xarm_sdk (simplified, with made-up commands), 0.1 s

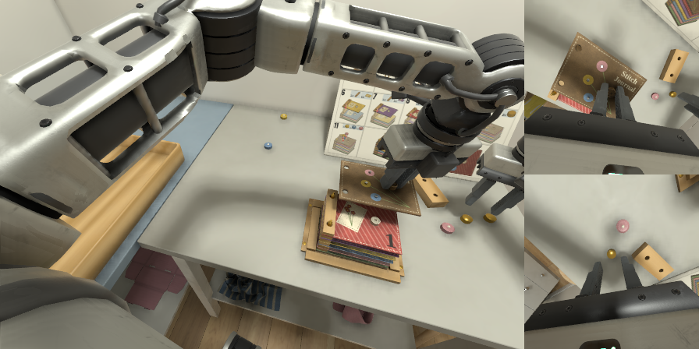R 564 -259 63, 0 0 -100, 15 99 0, 34. L 466 -62 137, 16 9 -98, 49 -87 0, 14. Base. Head 25 46. Camera 113 34 441, 63 30 -72, 43 -90 0
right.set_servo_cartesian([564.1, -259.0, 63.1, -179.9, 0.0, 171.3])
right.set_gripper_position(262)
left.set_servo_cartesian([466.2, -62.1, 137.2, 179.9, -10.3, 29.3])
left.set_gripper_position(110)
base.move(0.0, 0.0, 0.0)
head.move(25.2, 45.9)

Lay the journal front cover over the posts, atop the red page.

right.set_servo_cartesian([564.2, -259.0, 63.2, -179.9, 0.1, 171.3])
left.set_servo_cartesian([437.2, -82.3, 128.2, 180.0, -9.8, 28.8])
left.set_gripper_position(2)
base.move(0.0, -0.1, 0.0)
